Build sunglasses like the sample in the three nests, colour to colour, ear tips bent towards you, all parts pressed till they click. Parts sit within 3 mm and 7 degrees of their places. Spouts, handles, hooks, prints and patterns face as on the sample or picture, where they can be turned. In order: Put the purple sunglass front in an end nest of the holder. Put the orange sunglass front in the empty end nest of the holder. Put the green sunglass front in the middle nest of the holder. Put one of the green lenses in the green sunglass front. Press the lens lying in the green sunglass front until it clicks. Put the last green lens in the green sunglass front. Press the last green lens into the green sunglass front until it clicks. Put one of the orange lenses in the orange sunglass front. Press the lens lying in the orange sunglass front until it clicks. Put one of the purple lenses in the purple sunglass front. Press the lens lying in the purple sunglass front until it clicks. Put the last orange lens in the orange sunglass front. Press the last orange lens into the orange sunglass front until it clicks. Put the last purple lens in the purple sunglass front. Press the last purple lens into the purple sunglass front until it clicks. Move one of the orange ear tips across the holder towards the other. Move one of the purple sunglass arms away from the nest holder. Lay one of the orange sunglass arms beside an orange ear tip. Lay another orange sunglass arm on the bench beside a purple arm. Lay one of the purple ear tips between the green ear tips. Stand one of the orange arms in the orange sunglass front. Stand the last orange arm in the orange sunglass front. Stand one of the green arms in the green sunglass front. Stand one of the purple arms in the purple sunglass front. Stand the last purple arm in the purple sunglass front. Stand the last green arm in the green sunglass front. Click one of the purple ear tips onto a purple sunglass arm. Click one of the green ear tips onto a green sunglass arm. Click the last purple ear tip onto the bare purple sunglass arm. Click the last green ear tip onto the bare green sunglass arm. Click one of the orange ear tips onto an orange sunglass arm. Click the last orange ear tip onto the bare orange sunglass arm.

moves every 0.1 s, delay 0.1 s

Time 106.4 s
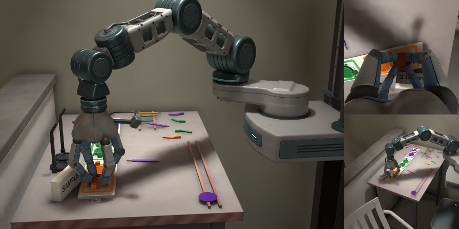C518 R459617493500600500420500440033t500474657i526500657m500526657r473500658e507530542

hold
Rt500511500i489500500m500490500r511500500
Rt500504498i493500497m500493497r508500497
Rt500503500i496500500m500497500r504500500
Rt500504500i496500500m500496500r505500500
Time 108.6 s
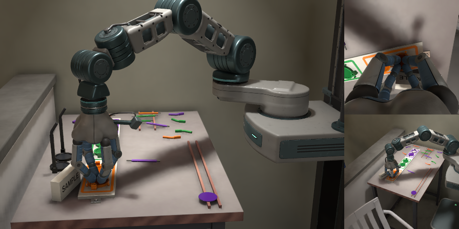C518 R459618493500600500420500440011t500484657i515500657m500515657r485500657e507530542

R500506501
R500505501r498500501
R500503500i502500501m500501501
R500500500
R500495500
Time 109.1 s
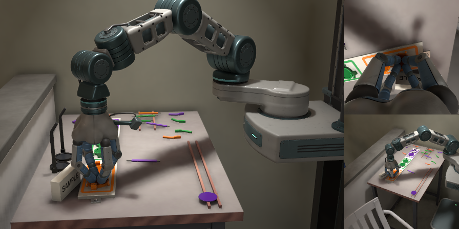C518 R459618493500600500420500440011t500485657i515500657m500515657r485500657e506530542

R500490500
R500485500
R500487500i499500500r501500500
hold
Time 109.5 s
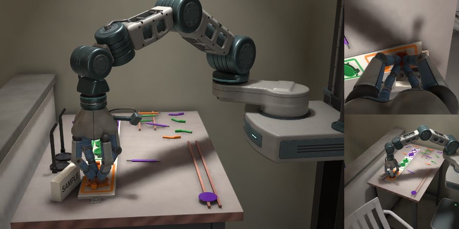C518 R459614493500600500420500440012t500484657i516500658m500516658r484500658e507528542

hold
hold
R509499498t500488500i512500500m500511500r488500500
R520499495m500512500
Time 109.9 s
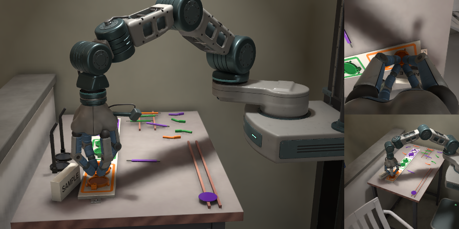C518 R459613493500600500420500440013t500484658i516500658m500516658r484500658e508527542

R533498491e518492502
R542498489t500496500e523490503
R551498487e526488501
R555497485500501500500e528486500
